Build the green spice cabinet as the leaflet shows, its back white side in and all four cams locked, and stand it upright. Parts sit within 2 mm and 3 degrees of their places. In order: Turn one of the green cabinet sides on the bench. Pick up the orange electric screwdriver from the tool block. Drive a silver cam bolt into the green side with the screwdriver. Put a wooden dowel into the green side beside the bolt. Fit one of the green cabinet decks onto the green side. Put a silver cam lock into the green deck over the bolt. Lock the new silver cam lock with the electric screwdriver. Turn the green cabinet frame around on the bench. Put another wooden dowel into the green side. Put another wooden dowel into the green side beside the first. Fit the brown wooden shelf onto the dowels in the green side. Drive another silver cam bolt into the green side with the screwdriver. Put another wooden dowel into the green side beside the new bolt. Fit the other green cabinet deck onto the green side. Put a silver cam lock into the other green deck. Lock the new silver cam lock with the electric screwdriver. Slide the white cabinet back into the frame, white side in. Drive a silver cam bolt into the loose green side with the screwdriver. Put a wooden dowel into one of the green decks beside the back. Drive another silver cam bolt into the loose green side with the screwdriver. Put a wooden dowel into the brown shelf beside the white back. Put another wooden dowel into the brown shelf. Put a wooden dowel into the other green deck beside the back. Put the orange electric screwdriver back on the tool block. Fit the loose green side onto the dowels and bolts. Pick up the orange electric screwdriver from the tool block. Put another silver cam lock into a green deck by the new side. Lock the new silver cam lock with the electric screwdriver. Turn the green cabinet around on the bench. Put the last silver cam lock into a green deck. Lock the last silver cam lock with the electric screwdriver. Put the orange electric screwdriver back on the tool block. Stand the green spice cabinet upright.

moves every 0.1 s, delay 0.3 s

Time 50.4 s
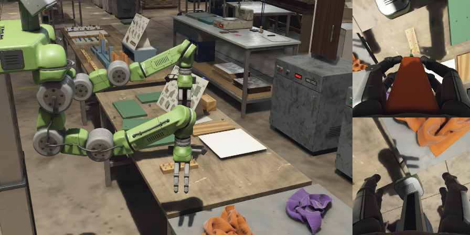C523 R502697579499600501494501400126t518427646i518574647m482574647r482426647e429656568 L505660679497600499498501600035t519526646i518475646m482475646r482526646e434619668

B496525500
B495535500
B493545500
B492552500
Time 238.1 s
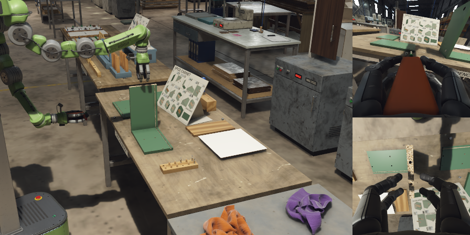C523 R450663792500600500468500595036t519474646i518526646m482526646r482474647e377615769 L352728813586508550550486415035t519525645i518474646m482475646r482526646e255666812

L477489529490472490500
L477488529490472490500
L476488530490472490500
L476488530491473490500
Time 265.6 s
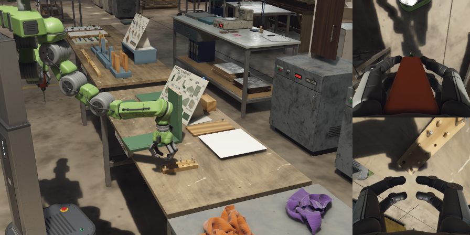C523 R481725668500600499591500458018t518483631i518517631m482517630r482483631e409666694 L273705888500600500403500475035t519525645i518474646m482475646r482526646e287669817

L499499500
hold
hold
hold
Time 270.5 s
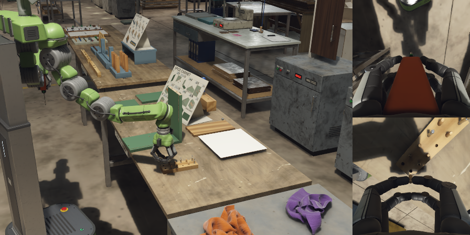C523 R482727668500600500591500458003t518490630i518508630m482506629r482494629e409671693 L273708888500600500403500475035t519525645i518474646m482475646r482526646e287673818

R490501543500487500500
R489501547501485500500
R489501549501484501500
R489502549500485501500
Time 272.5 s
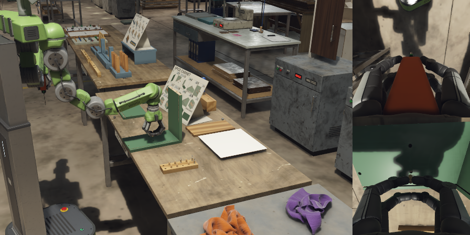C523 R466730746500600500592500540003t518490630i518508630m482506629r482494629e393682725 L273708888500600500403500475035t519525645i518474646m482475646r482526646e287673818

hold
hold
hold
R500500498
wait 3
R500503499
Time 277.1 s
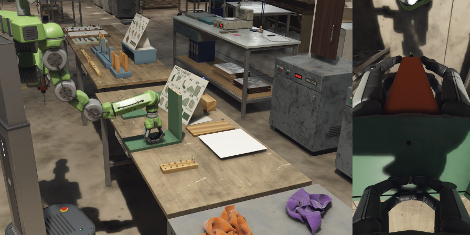C523 R466741746505600499591496540003t519490629i518508629m482506629r482494629e391685724 L273709888500600500403500475035t519525645i518474646m482475646r482526646e287673818

R499505498t500512493i500482489m500484489r500516489
Rt500504498i500493497m500494497r500506497
R499505498t500499500i500499500m500501500r500499500
Rt500499500i500501500
Rt500498500i500502500m500502500r500498500
Rt500497500i500502500m500502500r500498500
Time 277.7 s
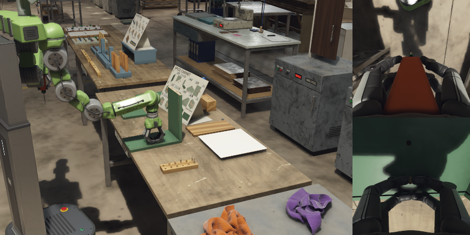C523 R466740746504600498591497540003t519489629i518508629m482506629r482494629e391685724 L273709888500600500403500475035t519525645i518474646m482475646r482526646e287673818

Rt500494501i500506500m500507500r500493500 L499498498
Rt500493501i500509501m500509501r500491501
Rt500494502i500507501m500508501r500492501
Rm500505501r500495501
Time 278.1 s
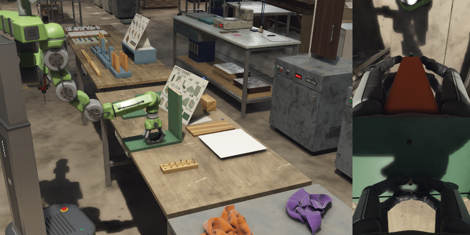C523 R466742746504600498592497540008t519487629i518510629m482508629r482492629e390685724 L273708888500600500403500475035t519525645i518474646m482475646r482526646e287673818

Rt500497501
hold
R499499499m500501500r500499500
R499495499
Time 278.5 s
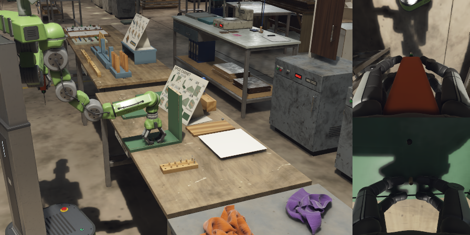C523 R466742746504600498592497540021t519481630i518518630m482517630r482483630e390685724 L273708888500600500403500475035t519525645i518474646m482475646r482526646e287673818

R500488499
R500479499499500500500t500502500
R500473499499500501500t500503500
R500477499t500503500
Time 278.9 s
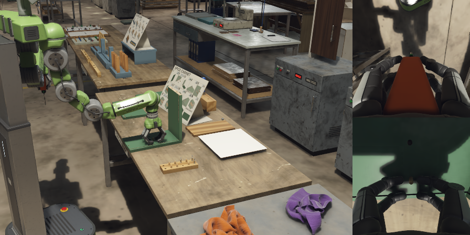C523 R466740746504600498591497540024t519478631i518518630m482518631r482482631e390685724 L273708888500600500403500475035t519525645i518474646m482475646r482526646e287673818

R500485499
R499493499
R500497499
hold
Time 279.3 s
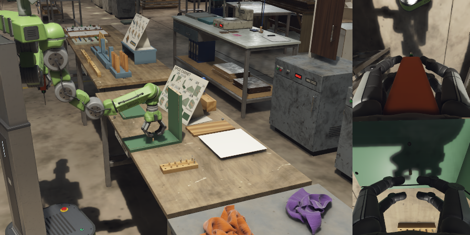C523 R466730746504600497592498540021t519481631i518518630m482518631r482482631e392683725 L273708888500600500403500475035t519525645i518474646m482475646r482526646e287673818

hold
hold
hold
hold
R499500493500502500500t500501499i500498499m500498499r500502499
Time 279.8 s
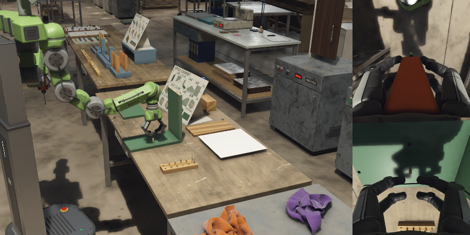C523 R466729746503600497592498540021t519482631i518518630m482518631r482482631e392682725 L273708888500600500403500475035t519525645i518474646m482475646r482526646e287673818

R500500484500504500500t500503498i500495498m500495498r500505498
R500499472500508500500t500501499i500498499m500498499r500502499
R500499461501511500500t500503499i500496498m500495498r500505498
R500499452501514500500t500499501i500502501m500502501r500498501
R500500447501515501500
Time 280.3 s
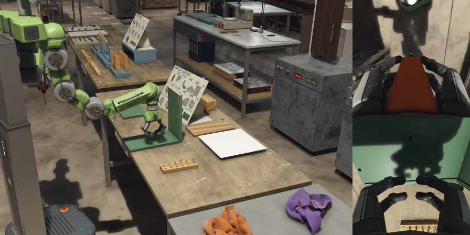C523 R466729741503600496593499536016t519483630i518516629m482515629r482485629e392682724 L273708888500600500403500475035t519525645i518474646m482475646r482526646e287673818

R501499446500515500500r500497502
R501500446500516500500i500501501
R500500446500516501500
R500499446500515501500
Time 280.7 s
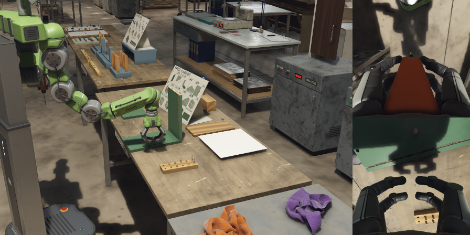C523 R466729720502600498599499516017t519483630i518516630m482516630r482484630e390683717 L273708888500600500403500475035t519525645i518474646m482475646r482526646e287673818

R501499446500515500500
R501499446501516500500
R500500447501516500500
R500499447500515500500
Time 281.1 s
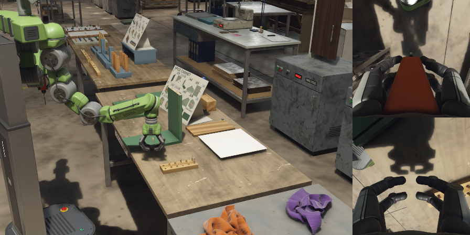C523 R467729697501600498600499492019t519483630i518517630m482517630r482483631e391683709 L273708888500600500403500475035t519525645i518474646m482475646r482526646e287673818

R500499450500514500500
R500499457500512500500
R499500469500509500500
R499499482499506500500
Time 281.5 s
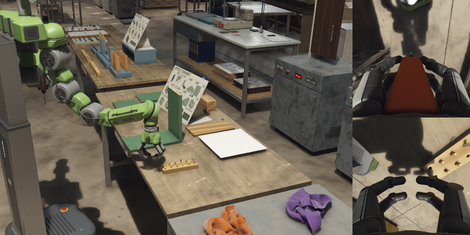C523 R467729674500600500595500468019t519483630i518517630m482517630r482483631e395681700 L273708888500600500403500475035t519525645i518474646m482475646r482526646e287673818

R500499492
R499499498
R499499500
hold
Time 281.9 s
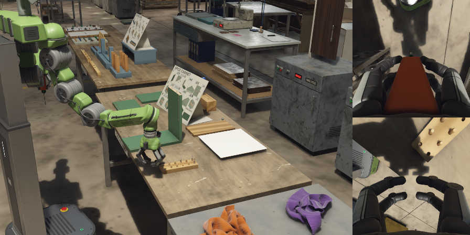C523 R467729662500600500590500457019t519483630i518517630m482517630r482483631e398679693 L273708888500600500403500475035t519525645i518474646m482475646r482526646e287673818

hold
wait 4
R499500500 B504499500
Lt500469486i499543478m499543477r499457477 B514496500
R500500501 B528491500
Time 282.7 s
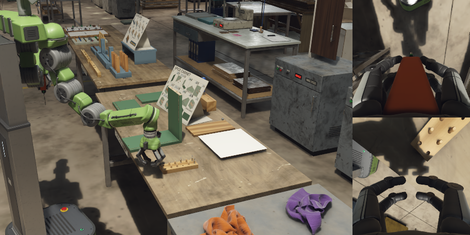C523 R467729662500600499590500457019t519483630i518517630m482517630r482483631e398679693 L273708888500600500403500475035t519525645i518474646m482475646r482526646e287673818

B538488501
B542487501
B538489500
B527492500
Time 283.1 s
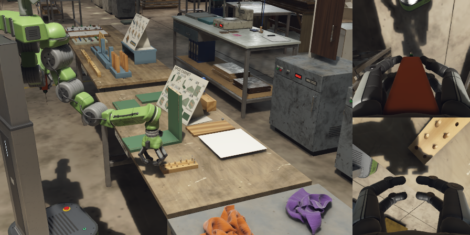C523 R471728664501600500590499457019t519483630i518517630m482517630r482483631e403679696 L277708890501600500403501475035t520525645i518474646m482475646r482526646e293673820

B513496500
hold
hold
hold
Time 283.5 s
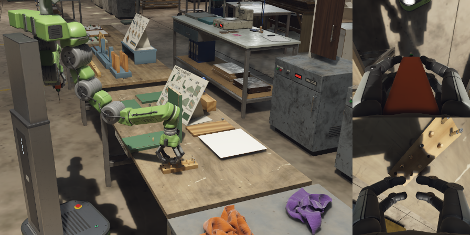C523 R490730672499600499590501457019t519483630i518517630m482517630r482483631e419679702 L297708897499600499403499475035t520525645i518474646m482475646r482526646e309673826

hold
hold
hold
R500500499
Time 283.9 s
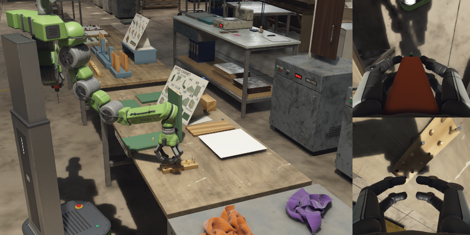C523 R487728670500600500590500457019t519483630i518517630m482517630r482483631e419679702 L293708896500600500403500475035t520525645i518474646m482475646r482526646e309673826

hold
hold
hold
hold
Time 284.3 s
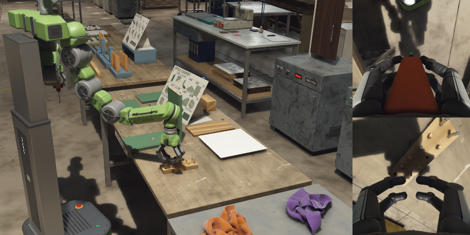C523 R490729671499600499590500457019t519483630i518517630m482517630r482483631e420679702 L296708897499600500403499475035t520525645i518474646m482475646r482526646e309673826

hold
hold
hold
hold
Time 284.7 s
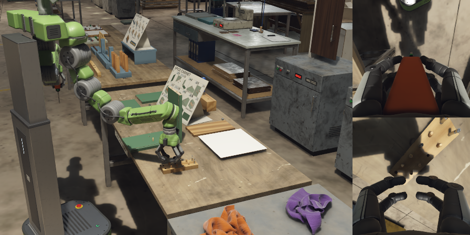C523 R489729671500600499590500457019t519483630i518517630m482517630r482483631e420679702 L295708897500600500403500475035t520525645i518474646m482475646r482526646e309673826

hold
hold
R500499499
R500499498
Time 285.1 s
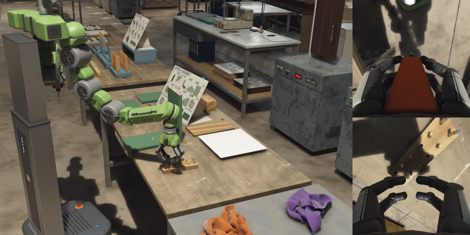C523 R489729671500600499590500457019t519483630i518517630m482517630r482483631e420679702 L295708897500600500403500475035t520525645i518474646m482475646r482526646e309673826

hold
R499499499501500499500
R499499499
R499500499500500500500
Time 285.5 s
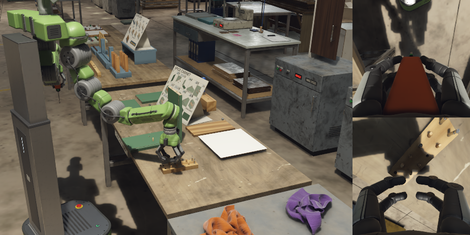C523 R489729671500600499590500457019t519483630i518517630m482517630r482483631e420678702 L295708897500600500403500475035t520525645i518474646m482475646r482526646e309673826

hold
hold
hold
hold
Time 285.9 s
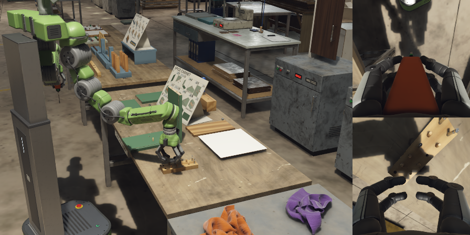C523 R489729670500600500590500457019t519483630i518517630m482517630r482483631e420679702 L295708897500600500403500475035t520525645i518474646m482475646r482526646e309673826

R499508499
R498517499
R498520499
R499518499
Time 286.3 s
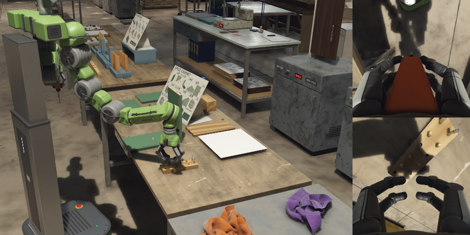C523 R489729670500600500590500457019t519483630i518517630m482517630r482483631e420678702 L295708897500600500403500475035t520525645i518474646m482475646r482526646e309673826

R499514500
R499511500
R499506500
hold
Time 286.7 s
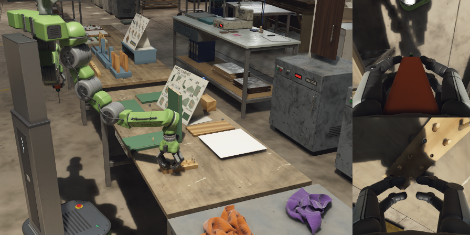C523 R489738670500600500590500457019t519483630i518517630m482517630r482483631e419680702 L295708897500600500403500475035t520525645i518474646m482475646r482526646e309673826

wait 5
R499500499
Rt500503500i500497500m500498500r500503500
Rt500506500i500495500m500496500r500505500
Rm500496500r500505500
Rt500504500i500495500m500496500r500505500
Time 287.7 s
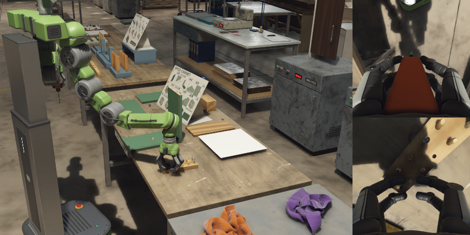C523 R489740670500600500590500457018t519483630i518517630m482517630r482483631e419681702 L295708897500600500403500475035t520525645i518474646m482475646r482526646e309673826

Rt500503500i500495500m500496500r500505500
Rt500503500i500495500m500496500r500505500
Rt500498500i500501500m500496500r500505500
Ri500501500m500496501r500505500
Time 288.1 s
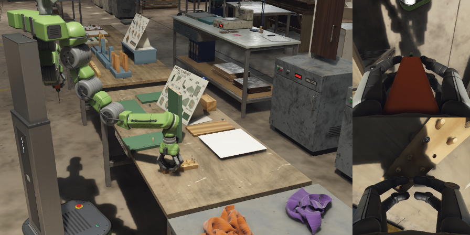C523 R489740670500600500590500457007t519489630i518511630m482512630r482489631e419681702 L295708897500600500403500475035t520525645i518474646m482475646r482526646e309673826

Rm500496501
Rt500501499i500498499m500500499r500501499
Rt500506498i500493497m500494496r500506496
Rt500503500i500498500m500496499r500502499
